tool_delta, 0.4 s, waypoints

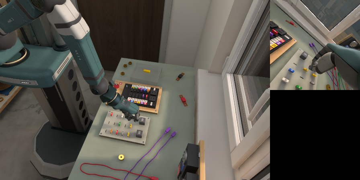R -18 756 519, 8 100 -3, 95 -9 -31, 5, tips 15 32 124, 15 61 126, 7 43 74. Base. Camera 1533, 0 73 68, 100 1 0

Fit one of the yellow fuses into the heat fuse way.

R501500500500500500501t499501500i500500500m500500500 B518500500
